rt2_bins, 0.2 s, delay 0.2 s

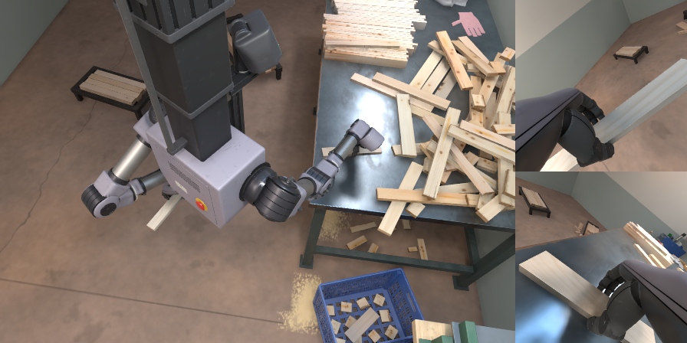R 664 -148 815, 0 0 -100, 69 73 0, 40, tips 15 18 124, 23 73 125, 5 73 125, -13 73 122, -32 67 110. L 15 292 759, 0 0 -100, 15 -99 0, 34, tips 15 -22 124, 23 -71 125, 5 -71 125, -13 -72 121, -32 -66 109. Base. Camera -357 -526 2119, 41 39 -82, 67 -74 -2

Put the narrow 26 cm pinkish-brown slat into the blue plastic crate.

0 111 115 151 128 128 110 187 128 129 128 128 128 128 128 129 129 128 129 128 128 128 128 128 128 128 128 128 128 205 128 128 128 128 128 128 128 128 128 128 129 127 128 128 128 128 128 128
